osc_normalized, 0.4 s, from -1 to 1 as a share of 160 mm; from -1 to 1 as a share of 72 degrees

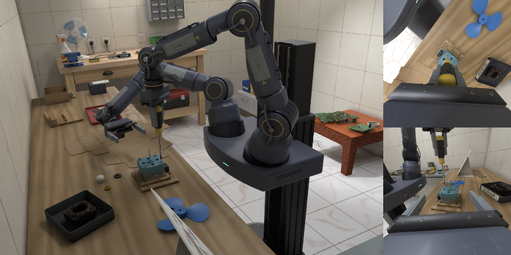R 468 -200 131, -26 96 -7, 97 26 0, 110. L 402 -17 238, 0 0 -100, 79 62 0, 29. Base. Camera 698 995 640, -36 -85 -38, -91 40 -5

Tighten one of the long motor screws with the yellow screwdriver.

[0.004, 0.011, 0.001, 0.000, 0.000, 0.000, -1.00, -0.003, 0.009, 0.001, 0.000, 0.000, 0.000, 1.00, 0.000, 0.000, 0.000]
